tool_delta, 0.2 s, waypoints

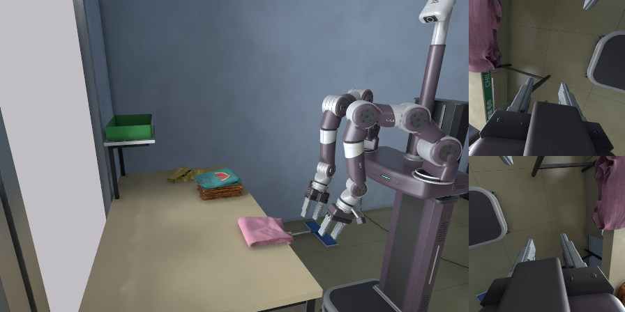R 338 638 1138, -31 93 -21, -90 -36 -24, 53. L 375 638 994, -38 92 3, 90 36 24, 53. Base. Camera 639, 0 30 95, 100 0 0

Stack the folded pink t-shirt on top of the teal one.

R497521509467506495513 L500479511535506504513 B499500500
